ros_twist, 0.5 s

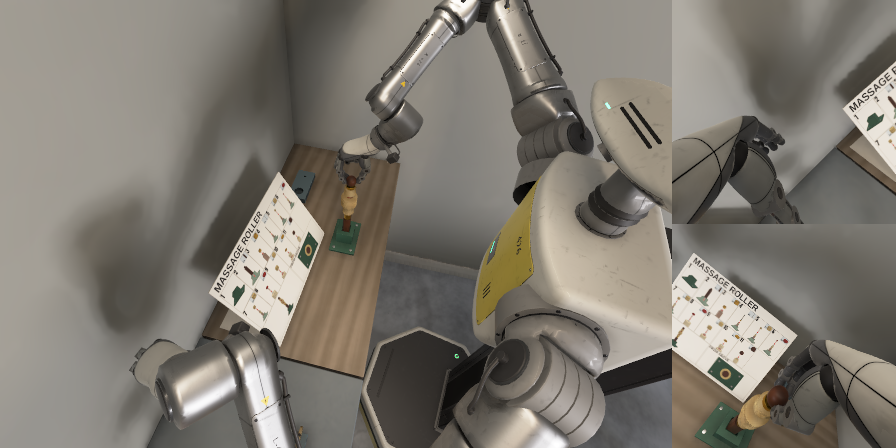R 512 -222 296, 0 0 -100, 98 18 0, 21, tips 15 30 134, 26 69 136, 7 65 134, -11 47 60. L 582 398 340, 0 0 -100, -100 0 0, 104, tips 9 10 133, 25 -112 135, 7 -113 135, -11 -113 131. Base. Camera 302 432 982, 21 -56 -80, -91 -40 4

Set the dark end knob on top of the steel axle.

right_twist: {linear: {x: -0.001, y: -0.001, z: -0.005}, angular: {x: 0.00, y: 0.00, z: -0.58}}
right_gripper: {position: 0.006}
right_thumb: {thumb_x: 0.000, thumb_y: 0.000, thumb_z: 0.000}
right_index: {index_x: -0.001, index_y: -0.002, index_z: -0.001}
right_middle: {middle_x: 0.000, middle_y: 0.000, middle_z: 0.000}
right_ring: {ring_x: 0.000, ring_y: 0.000, ring_z: 0.000}
left_twist: {linear: {x: 0.000, y: -0.001, z: 0.000}, angular: {x: 0.00, y: 0.00, z: 0.00}}
left_gripper: {position: 0.104}
left_thumb: {thumb_x: 0.000, thumb_y: 0.000, thumb_z: 0.000}
left_index: {index_x: 0.000, index_y: 0.000, index_z: 0.000}
left_middle: {middle_x: 0.000, middle_y: 0.000, middle_z: 0.000}
left_ring: {ring_x: 0.000, ring_y: 0.000, ring_z: 0.000}
cmd_vel: {linear: {x: 0.000, y: 0.000}, angular: {z: 0.000}}
